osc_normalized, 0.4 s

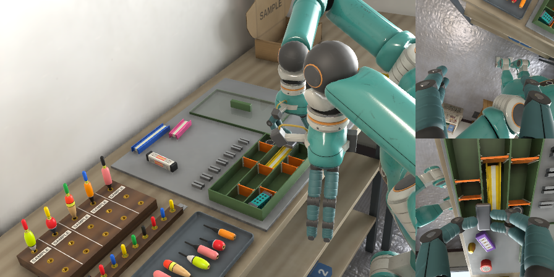R 386 -110 851, 2 0 -100, 94 -35 2, 19, tips 0 -20 130, 12 17 131, -12 17 131. L 267 338 1058, 0 0 -100, 0 -100 0, 126, tips 0 75 145, 12 -74 147, -12 -74 147. Base. Camera 220 986 1626, 28 -78 -56, -96 -28 -9

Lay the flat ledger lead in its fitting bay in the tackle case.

[-0.135, 0.041, -0.049, -0.010, 0.004, 0.008, 0.93, 0.000, 0.000, 0.000, 0.000, 0.000, 0.000, 0.000, 0.000, 0.000, 0.000, 0.000, 0.000, 0.000, 0.000, 0.000, -1.00, 0.000, 0.000, 0.000, 0.000, 0.000, 0.000, 0.000, 0.000, 0.000, 0.000, 0.000, 0.000]
